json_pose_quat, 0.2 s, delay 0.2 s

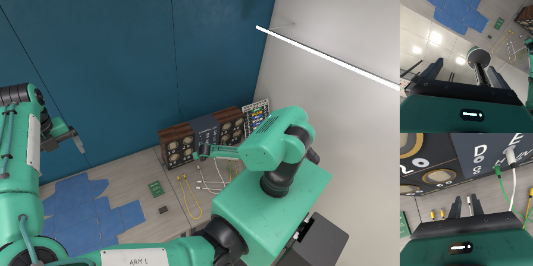R 635 -273 123, 46 -21 -87, -41 -91 1, 26. L 527 398 780, 0 0 -100, 0 -100 0, 110. Base. Camera -34 391 1283, 50 -50 -70, -70 -71 1
{"right": {"position": [0.635, -0.273, 0.123], "rotation": [0.057, 0.945, -0.199, 0.253], "gripper": 0.026}, "left": {"position": [0.527, 0.398, 0.780], "rotation": [0.001, 1.000, 0.000, -0.001], "gripper": 0.110}, "base": [0.000, 0.000, 0.000]}

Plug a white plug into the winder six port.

{"right": {"position": [0.641, -0.276, 0.043], "rotation": [0.055, 0.946, -0.200, 0.250]}, "left": {"position": [0.528, 0.398, 0.780]}}
